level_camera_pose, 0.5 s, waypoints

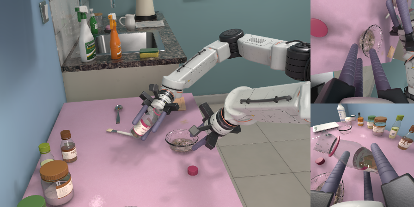R -66 529 987, -42 26 -87, -71 -68 15, 63. L 103 559 948, -46 72 52, -49 -69 53, 35. Camera 615, -2 40 91, 100 6 0
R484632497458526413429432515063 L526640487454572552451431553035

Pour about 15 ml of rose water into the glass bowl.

R478631483463531413413455521055 L525634480462585536431448551046
